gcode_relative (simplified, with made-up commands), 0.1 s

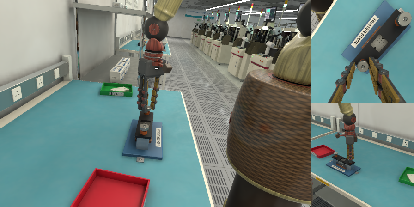R 505 109 952, 0 0 -100, 44 90 0, 37. Camera 228 767 1257, 33 -86 -38, -91 -39 11

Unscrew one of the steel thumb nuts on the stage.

G91 G1 X0.0 Y0.0 Z0.0 A-0.1 B-0.1 C-11.8 S37.4
